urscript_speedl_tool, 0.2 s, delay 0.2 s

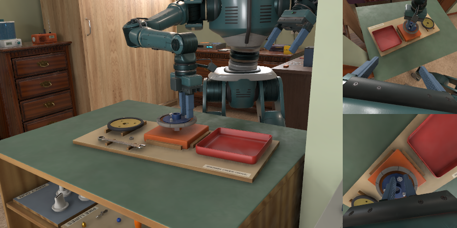R 36 305 992, 1 100 0, 49 0 -87, 22. L 332 126 1067, -56 80 -22, -36 1 93, 110. Base. Camera 396, -1 30 96, 100 4 0

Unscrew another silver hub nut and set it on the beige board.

speedl(in_tool([-0.001, 0.001, -0.057, 0.00, 0.00, 0.26]), a=5) # right
rq_move(213) # right
speedl(in_tool([0.000, 0.000, 0.000, 0.00, 0.00, 0.00]), a=5) # left
rq_move(0) # left
set_base([0.000, 0.000, 0.00])
